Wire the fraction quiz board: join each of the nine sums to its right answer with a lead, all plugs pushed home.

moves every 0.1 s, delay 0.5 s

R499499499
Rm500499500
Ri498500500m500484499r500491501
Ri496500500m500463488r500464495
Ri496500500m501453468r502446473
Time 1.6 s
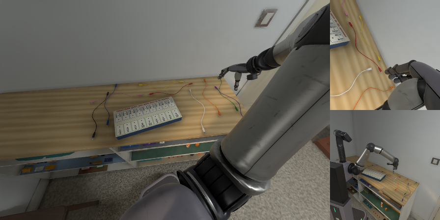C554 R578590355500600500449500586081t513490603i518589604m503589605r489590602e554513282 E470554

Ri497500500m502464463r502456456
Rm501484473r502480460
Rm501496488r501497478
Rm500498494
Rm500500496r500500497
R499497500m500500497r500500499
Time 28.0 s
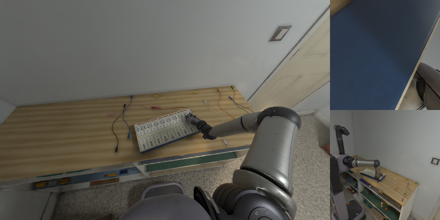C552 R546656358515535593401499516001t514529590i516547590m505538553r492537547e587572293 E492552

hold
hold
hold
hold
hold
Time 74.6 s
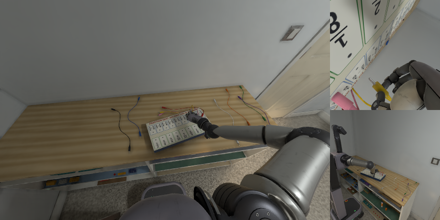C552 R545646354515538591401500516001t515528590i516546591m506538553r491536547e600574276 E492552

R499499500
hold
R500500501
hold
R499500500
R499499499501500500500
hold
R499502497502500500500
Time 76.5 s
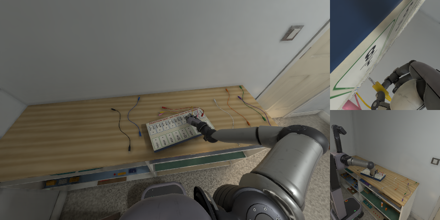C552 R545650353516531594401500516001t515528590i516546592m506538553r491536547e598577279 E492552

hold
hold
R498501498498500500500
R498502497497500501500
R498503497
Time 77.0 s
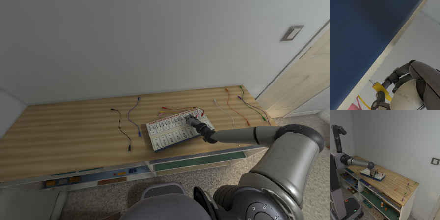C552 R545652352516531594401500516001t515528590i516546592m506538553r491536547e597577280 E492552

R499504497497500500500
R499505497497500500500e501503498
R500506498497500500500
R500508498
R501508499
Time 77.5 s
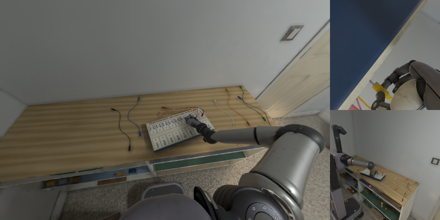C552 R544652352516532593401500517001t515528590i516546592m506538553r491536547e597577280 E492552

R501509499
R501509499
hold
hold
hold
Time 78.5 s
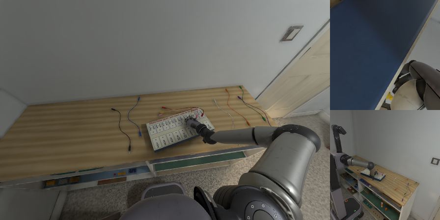C552 R545655352515535592401500517001t513528590i516546592m506538553r491536547e597579281 E492552

R495487477t500493501i499510500m500499502r500499502
R494480481t500496500m500500505r500499504
R494473488498502501500i499506500m500500505r500500505
R492465494492507502500m500500505r501499505
R489458497485512504500t501500500m500500504r501499504
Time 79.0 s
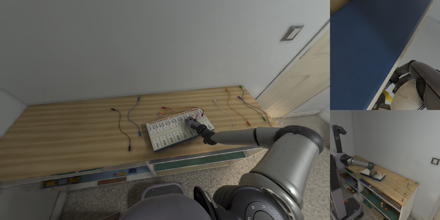C552 R544655349516536592401500517004t514526590i515548592m506538553r491536547e598578279 E492552

R484453499478517507500m500499504r500499503e498467499
R481452501473521510500e487447516
R481453505470524512500r500500501
R481454509469527514500r500500501
R480455512471527516500
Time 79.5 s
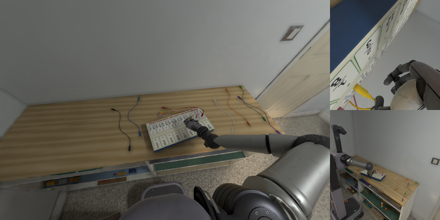C552 R543646343518539590402500520013t513521590i514558592m506537558r491535552e603576270 E492552

R478457514474526517500e458438513
R478461514479522516500e463451507
R480467512484517514500e470465504
R485476509490511510500
R491486505494506506500
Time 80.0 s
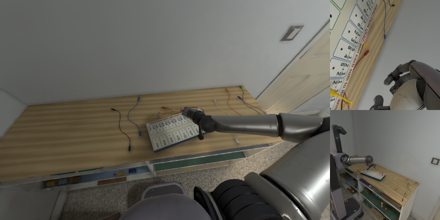C552 R536628344533571562412499548013t514521590i514558592m506536562r492534555e597555275 E492552

hold
hold
hold
hold
hold
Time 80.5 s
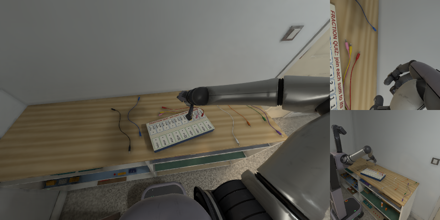C552 R528613348529591528430500571013t514521590i514558592m506536562r491534555e583535279 E492552

hold
hold
R500500499
hold
R499500499
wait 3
B498496500
B493485500
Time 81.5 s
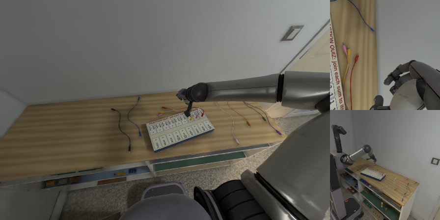C552 R528612348527593525432500573013t514521590i514558592m506536562r491534555e582533279 E492552

B486471500
B482462500
B481461500
B485469500
B492483500
hold
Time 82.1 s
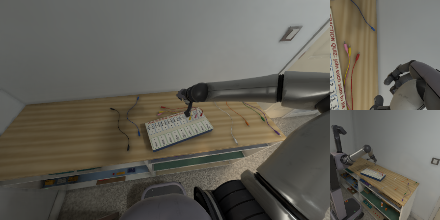C552 R528612348528593525432501573013t514521590i514558592m506536562r491534555e582533279 E492552

hold
hold
hold
hold
hold
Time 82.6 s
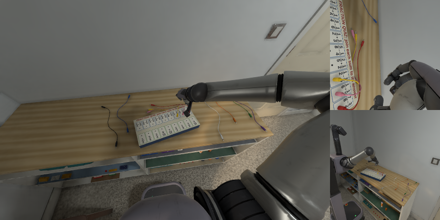C552 R526612349527593525432500573013t514521590i514558592m506536562r491534555e579534280 E492552

hold
hold
hold
R498500500t500499500i500501500
R490502507499500501500t499491501i499509500
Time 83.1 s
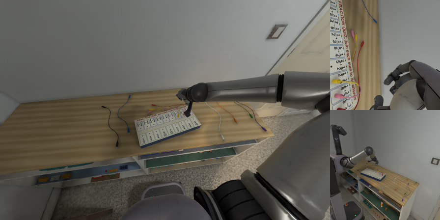C552 R527612348527593525432500573013t514521590i514558592m506536562r491534555e581534279 E492552

R479504515498501503500t498485505i498517507
R463508527496502505500t499483510i499522513
R449512536495503507500t499482512i499521511
R438515544495504508500t501484509
R433518547495506510500t501489503
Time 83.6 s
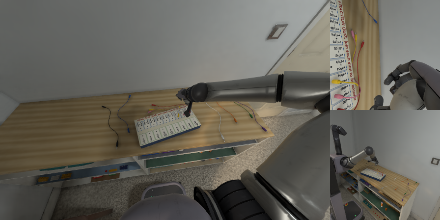C552 R527612349527593525432500573014t514521590i514558592m506536562r491534555e581534279 E492552

R432525548495508511500t500495500i501500500
R434533546494511511500
R440545542494513511500t499499500
R447555538493515511500
R457563530494518510500
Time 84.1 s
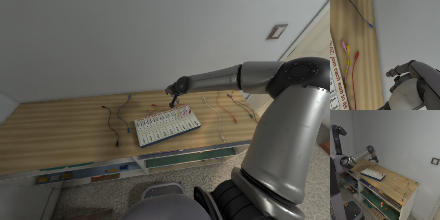C552 R509617362521596518435500576055t513494604i512587604m506536562r491534555e566535292 E492552

R467565523494519509500
R477556516496516507500
R485543510499512505500
R492526506
R497512503501503501500
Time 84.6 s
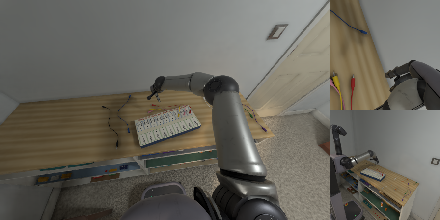C552 R484634380508600505449500586056t513491604i513584605m506536562r491534555e542555307 E492552

R499503501
hold
hold
hold
R500499499
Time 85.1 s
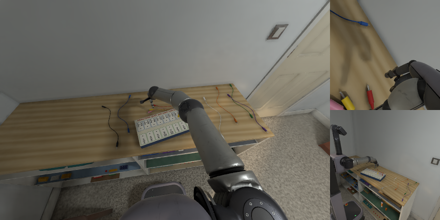C552 R476654385500600500466500594056t513491604i513584606m506536562r491534555e525580308 E492552

R499499499501501500500
R492498500505504501500
R484499500509507503500
R480505499515511504500
R480513498518513504500
R484517498516511504500e476512491
R490519499510507504500
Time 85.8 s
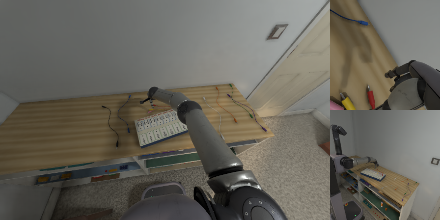C552 R475654386500600500467500594056t513491604i513584606m506536562r491534555e524582307 E492552

R496518500505504503500
R500517499
R500511499501501500500
hold
R504501498
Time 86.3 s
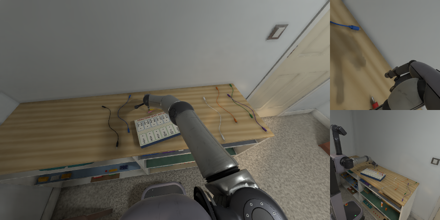C552 R469658387498598519481481596056t513491604i513584606m506536562r491534555e516581305 E492552

R510500496
R514499494
R515499491
R512499488
R510499485
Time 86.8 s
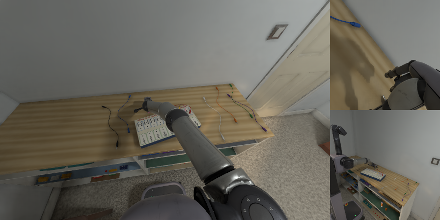C552 R468664387496597524485476596056t513491604i513584606m506536562r491534555e513588303 E492552

R506493488
R503485494t500502501i500499500
R504476498493500498500t500507499i500493495
R506472499485500497500t500511494i500491490e510476502
R509475497481500497500t500512489i500492488
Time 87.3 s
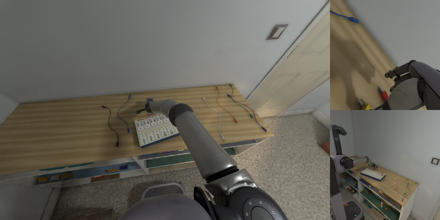C552 R472664384496597524485476596056t513492604i513584606m506536562r491534555e517582305 E492552

R512484494482499498500t500511487i500492489
R511492494487499499500t500511491i500490494
Rt501511495i501490497
Rt501510498
Rt500504500i500495500
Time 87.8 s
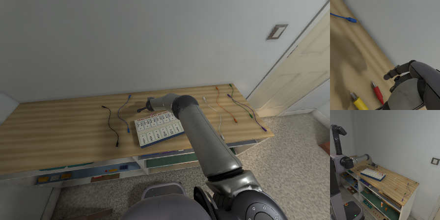C552 R475658382498598517485483597044t513499604i513575603m506536562r491534555e519573307 E492552

Rt500501500i501496500
Ri500497500
Rt500501500
Rt500503500
Rt500505499i501495498m500500499r500500499
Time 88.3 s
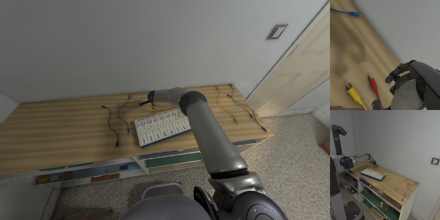C552 R479654380500600500484500599020t514516591i514562592m506536562r491534555e525571308 E492552

Rt500502500i500499500m500501500r501500500
Ri500501500
Rm500500501r500500501
R500499498
hold
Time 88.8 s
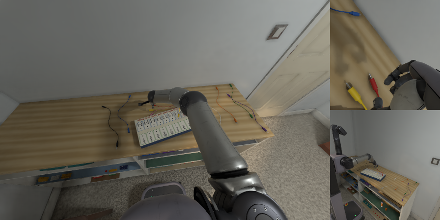C552 R479654380500600500484500599015t514519591i514558592m506536562r491534555e525571308 E492552

hold
Rt500501500
hold
hold
R497507499500503500500
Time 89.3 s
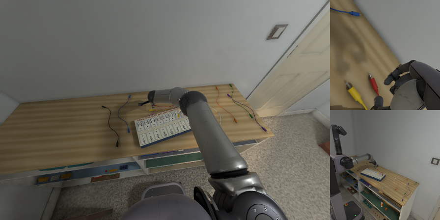C552 R479654380500600500484500599014t514521591i514558591m506536563r492534556e525571308 E492552

R494516498500505500500
R491528498500508500500
R490534498500509500500
R493532498500507500500
R496526498
R498515499
hold
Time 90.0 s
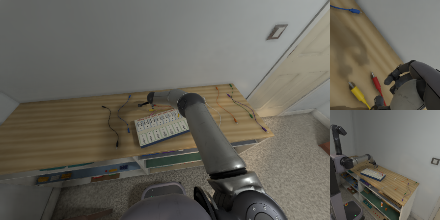C552 R478658379500600500488500599013t514521591i514558591m506536563r492534556e524573308 E492552

hold
hold
hold
hold
Rt501499499
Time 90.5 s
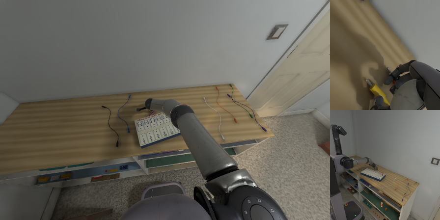C552 R476669379500600500495500600013t514521591i514558591m506536563r492534556e518585305 E492552

hold
Rt501499500
R500501499
R500503499t500502500i500497500
Rt500504500i501495500
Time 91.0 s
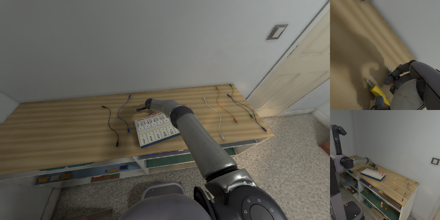C552 R476669379500600500495500600013t514522591i514558591m506536563r492534556e518586305 E492552

R500504499t500504500
R500503499t499503500i500495500
R499499500t499502500i500495500
Rt499502500
R500497499t500502500i500496500
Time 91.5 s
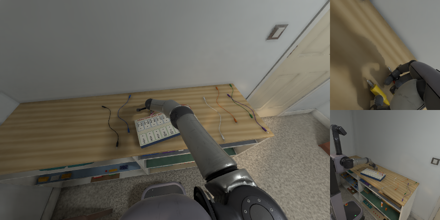C552 R476669379500600500495500600012t515522590i514557591m506536563r492534556e518586305 E492552

R500493500t500503500i500495500
R500489500t500499500i500499500
R500490499t501505498i501495497m500500499r500500499
R500493499t502512494i503490493m500500497r500500497
Rt502517491i503486490
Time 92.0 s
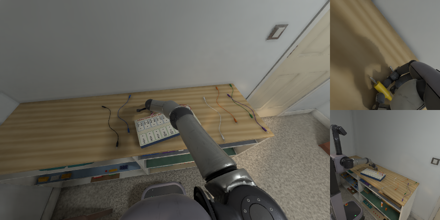C552 R476670379500600500495500600004t514526590i515550591m506536563r492534556e517587305 E492552

Rm500500497
Rt503515492i498486491m500500497r500500498
Ri501485491r500500498
Rt505515492m500500497r500500498
Rr500500498
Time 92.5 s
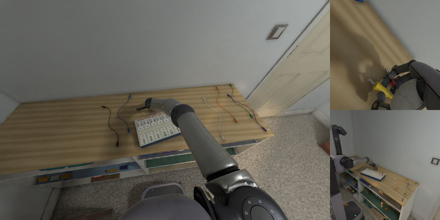C552 R476667379500600500495500600000t514529590i520547591m506536561r492534554e518584305 E492552

hold
Rm500500498r500500498
hold
R500498499m500500498r500501498
R502490497501498497500
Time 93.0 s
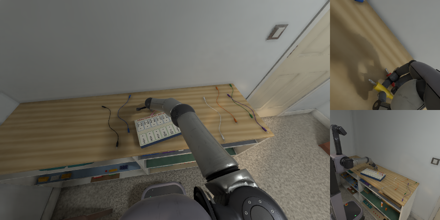C552 R476667379500600500495500600000t514529590i515547591m506537557r492534551e518584305 E492552

R505479496502495494500
R508468493505488486500m500501499r500501499
R511460490507482479500
R516451486510477472500
R522444482513475468500
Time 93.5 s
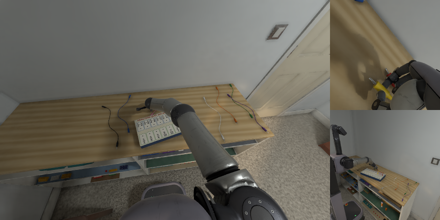C552 R476667379500600500495500600000t515529590i515547591m506537554r492535548e518584305 E492552

R531440478515474467500
R538438474516474467500
R547440470516476470500
R553443467515478473500
R561452464513481478500
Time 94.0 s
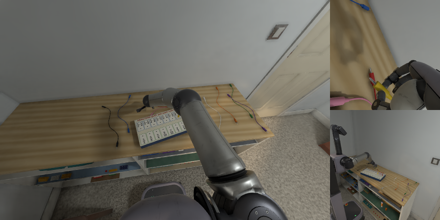C552 R481652376524596512472495596000t515529590i515547591m506537553r492536547e519567306 E492552

R566463461512484482500
R571478459509487486500
R573491458507490489500e550480488
R573506461505493491500e550494497
R571519465504496493500e547508507
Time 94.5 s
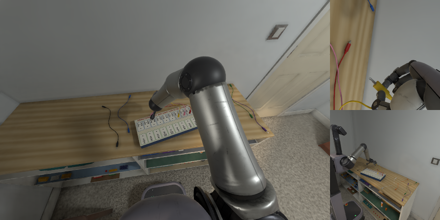C552 R500626366552572547437494578000t515529590i515547591m506537553r492536547e521537296 E492552

R562537479504496493500t502515492i504484489e537530523
R551554495506494492500e526551538
R538559509508492492500e517562541
R528554517510491492500
R518542518509493494500
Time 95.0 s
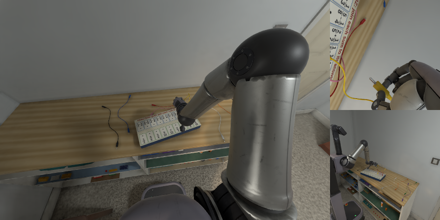C552 R530620351554555564425498566000t515529590i515547591m506537553r492536547e539524289 E492552

R512530515506495496500
R506518509
hold
hold
hold
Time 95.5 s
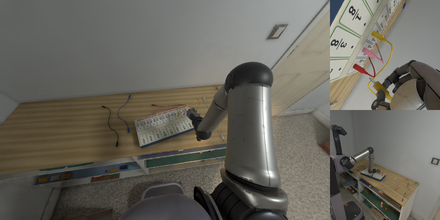C552 R549640351553542574419500558000t515529590i516547591m506537553r492536547e550543301 E492552

hold
hold
R499499500
hold
hold
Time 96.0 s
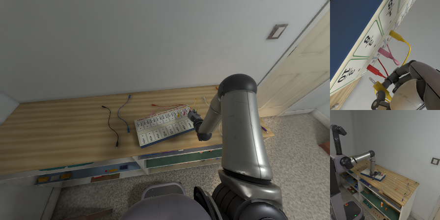C552 R552646355551538577417500555000t515529590i516547591m506537553r492536547e551553306 E492552

hold
R499499500
R498500499501500499500
R498504497503500498500
R497507496505500497500
R498510496505500497500
R498509497504500497500
R499508498
R499506499
R499505499t501515492i504484488
